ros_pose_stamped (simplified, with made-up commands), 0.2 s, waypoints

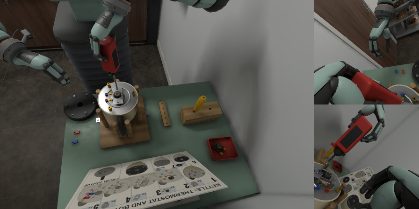R 405 -69 307, 24 35 -91, 51 75 42, 19, tips 12 23 105, 18 55 106, 3 55 105. L 375 80 378, -1 1 -100, -70 72 1, 34, tips 20 -13 104, 15 -61 105, 3 -58 104. Base. Camera 740 130 693, -47 17 -87, 19 98 8
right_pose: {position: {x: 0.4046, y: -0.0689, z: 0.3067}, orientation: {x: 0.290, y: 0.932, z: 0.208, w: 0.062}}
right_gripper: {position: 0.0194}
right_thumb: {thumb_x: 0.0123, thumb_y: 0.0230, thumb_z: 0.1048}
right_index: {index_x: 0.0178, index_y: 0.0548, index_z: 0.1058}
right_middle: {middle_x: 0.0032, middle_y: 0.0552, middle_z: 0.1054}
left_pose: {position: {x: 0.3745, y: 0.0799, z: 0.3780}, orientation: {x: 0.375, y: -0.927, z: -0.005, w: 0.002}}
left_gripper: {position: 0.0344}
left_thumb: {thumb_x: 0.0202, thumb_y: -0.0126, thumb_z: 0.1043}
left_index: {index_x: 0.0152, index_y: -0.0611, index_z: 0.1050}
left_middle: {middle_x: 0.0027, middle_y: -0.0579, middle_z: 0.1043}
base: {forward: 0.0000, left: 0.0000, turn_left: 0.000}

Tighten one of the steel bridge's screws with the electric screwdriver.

right_pose: {position: {x: 0.4056, y: -0.0688, z: 0.3063}, orientation: {x: 0.290, y: 0.932, z: 0.208, w: 0.062}}
right_gripper: {position: 0.0193}
right_thumb: {thumb_x: 0.0122, thumb_y: 0.0230, thumb_z: 0.1049}
right_index: {index_x: 0.0178, index_y: 0.0547, index_z: 0.1058}
right_middle: {middle_x: 0.0033, middle_y: 0.0544, middle_z: 0.1057}
left_pose: {position: {x: 0.3751, y: 0.0790, z: 0.3804}, orientation: {x: 0.431, y: -0.902, z: -0.006, w: 0.003}}
left_gripper: {position: 0.0200}
left_thumb: {thumb_x: 0.0032, thumb_y: -0.0476, thumb_z: 0.0913}
left_index: {index_x: 0.0168, index_y: -0.0366, index_z: 0.0970}
left_middle: {middle_x: 0.0047, middle_y: -0.0499, middle_z: 0.1014}
base: {forward: 0.0002, left: 0.0001, turn_left: 0.000}
